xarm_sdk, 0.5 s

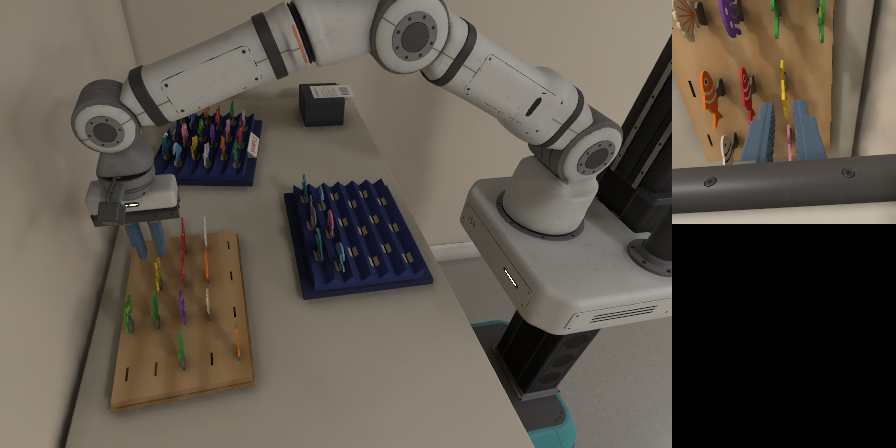R 768 26 107, -1 -1 -100, 100 2 -1, 16. Base. Camera 621 550 590, -20 -73 -65, -97 22 6
arm.set_servo_cartesian([768.3, 25.6, 106.7, -179.7, 0.5, 91.2])
arm.set_gripper_position(120)
base.move(0.0, 0.0, 0.0)

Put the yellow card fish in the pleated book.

arm.set_servo_cartesian([769.8, 26.8, 89.2, -179.9, 0.5, 91.1])
base.move(0.1, 0.0, 0.0)
